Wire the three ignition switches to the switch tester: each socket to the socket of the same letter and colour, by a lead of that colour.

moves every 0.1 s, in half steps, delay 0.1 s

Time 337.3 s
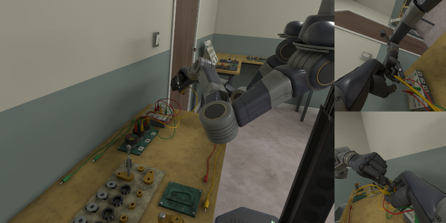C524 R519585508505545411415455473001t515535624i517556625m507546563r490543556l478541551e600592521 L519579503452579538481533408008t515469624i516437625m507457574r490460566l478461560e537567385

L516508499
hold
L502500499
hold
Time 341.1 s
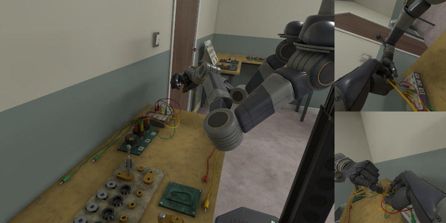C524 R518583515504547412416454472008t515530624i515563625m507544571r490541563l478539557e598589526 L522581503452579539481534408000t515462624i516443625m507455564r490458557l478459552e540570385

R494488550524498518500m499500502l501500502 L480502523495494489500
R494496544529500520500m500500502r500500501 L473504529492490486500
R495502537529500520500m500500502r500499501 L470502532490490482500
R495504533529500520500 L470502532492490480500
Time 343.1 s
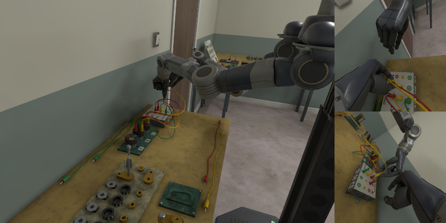C524 R507593556445583495454464419008t515530624i515563625m506544574r490540566l479539559e600585538 L498601529507600502526500404000t516462624i517444625m507455564r490458557l478459552e536552433

R494508523519500513500 L501520496t500493498
R499504509 L501508498
hold
hold
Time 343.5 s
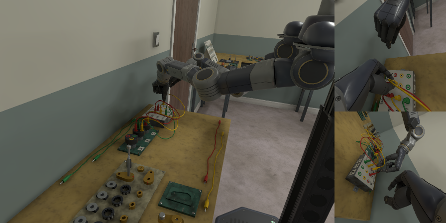C524 R506595560440580501456468416008t515530624i515563625m506544574r490540566l479539559e601585538 L498604529507600502526500404000t515462624i517444625m507455564r490458557l478459552e536553434

hold
hold
hold
R501496496 L501496496
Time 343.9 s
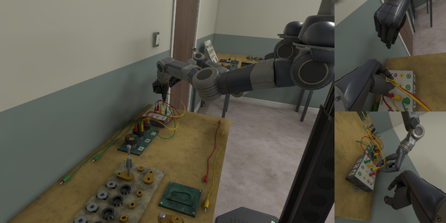C524 R506595560440580501456468416008t515530624i515563625m506544574r490540566l479539559e601585538 L498604529507600502526500404000t515462624i517444625m507455564r490458557l478459552e536553434

hold
R503498495
R503498495
hold
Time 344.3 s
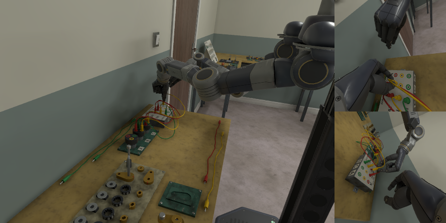C524 R506594559440580501456468416008t515530624i515563625m506544574r490540566l479539559e601585538 L498604529507600502526500404000t515462624i517444625m507455564r490458557l478459552e536553434

L503500497
L503506495499500498500
L503514495501500496500
L503518495501500496500
L503518495501500496500
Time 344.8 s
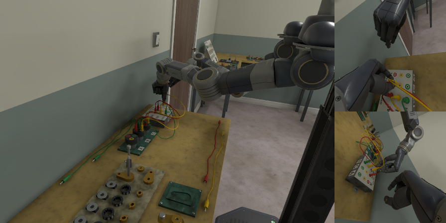C524 R506594559440580501456468416008t515530624i515563625m506544574r490540566l479539559e601585538 L498606529508600502526500404000t515462624i517444625m507455564r490458557l478459552e537554434

L503514495
L501510498
R501498498 L501508498
L503508497
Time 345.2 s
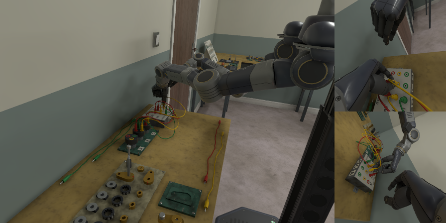C524 R506594559440580501456468416008t515530624i515563625m506544574r490540566l479539559e601585538 L498609529510599503526500404000t515462624i517444625m507455564r490458557l478459552e538555435

L503510495
L503510495
L503506495
hold
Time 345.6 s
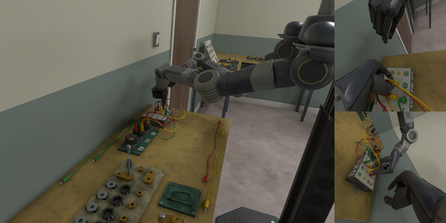C524 R506594559440580501456468416008t515530624i515563625m506544574r490540566l479539559e601585538 L498611529510599503526500404000t515462624i517444625m507455564r490458557l478459552e538556435

hold
L502512493
L501520491
L503524489
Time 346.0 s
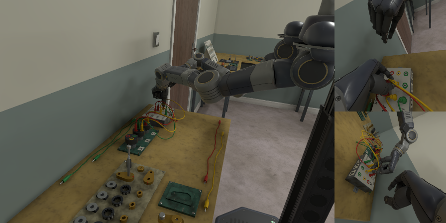C524 R506594559440580501456468416008t515530624i515563625m506544574r490540566l479539559e601585538 L498612529510599503526500404000t515462624i517444625m507455564r490458557l478459552e538556435

L503524489
L502530487
L500532487
L500532487
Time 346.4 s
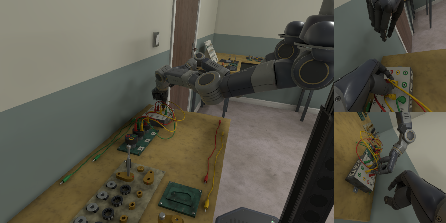C524 R507594559440580501456468416008t515530624i515563625m506544574r490540566l479539559e601585538 L498613528510599504526502404000t515462624i517444625m507455564r490458557l478459552e539557435

L503530489e502502499
L501522491
L503514495
L503508497
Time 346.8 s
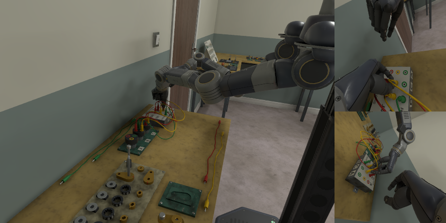C524 R506594559440580501456468416008t515530624i515563625m506544574r490540566l479539559e601585538 L498613528510599504526501404000t515461624i517443625m507455564r490458557l478459552e538556435

L504502499
L504500499
hold
hold
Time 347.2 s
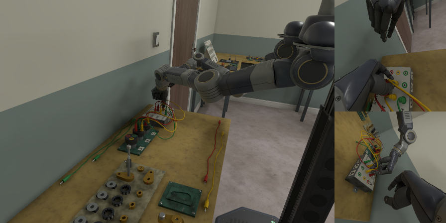C524 R506594559440580501456468416008t515530624i515563625m506544574r490540566l479539559e601585538 L498613529510599503526500404000t515462624i517444625m507455564r490458557l478459552e538555436

L504508493
L503516489
L502522487
L502528487
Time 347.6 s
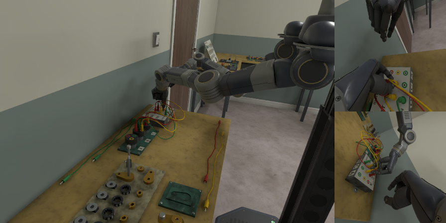C524 R506594559440580501456468416008t515530624i515563625m506544574r490540566l479539559e601585538 L498613529510599503526501404000t515461624i517444625m507455564r490458557l478459552e538556436

L504534484
L504538484
L500532487
hold
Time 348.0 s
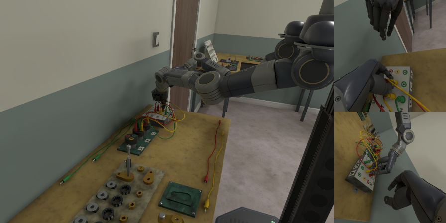C524 R507594559440580501456468416008t515530624i515563625m506544574r490540566l479539559e601585538 L498614528510599505526502404000t515461624i516442625m507455564r490458557l478459552e538557435

L502530485
L503530482
L505530484
L506530486
